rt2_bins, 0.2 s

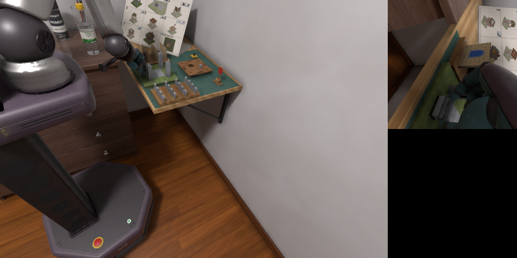R 413 162 828, 55 -10 -83, 19 98 1, 16, tips 14 25 124, 15 68 125, 7 45 65, -10 42 57, -22 42 52. Base. Camera 68 -573 1293, 48 49 -73, 77 -63 9

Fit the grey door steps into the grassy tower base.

0 128 129 126 128 128 128 252 128 128 128 128 128 128 128 128 128 128 128 128 128 128 128 128 128 128
